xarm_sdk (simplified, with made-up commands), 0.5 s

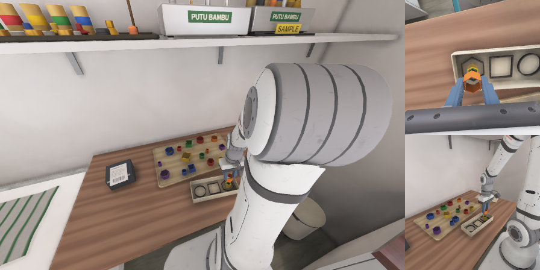R 324 -133 85, 0 0 -100, 12 99 0, 31. Base. Camera 4 121 645, 74 -27 -62, -34 -94 0
arm.set_servo_cartesian([323.5, -133.0, 85.1, -179.8, -0.1, 172.9])
arm.set_gripper_position(239)
base.move(0.0, 0.0, 0.0)

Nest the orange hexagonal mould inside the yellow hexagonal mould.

arm.set_servo_cartesian([322.4, -132.5, 46.5, -179.9, -0.2, 172.9])
arm.set_gripper_position(229)
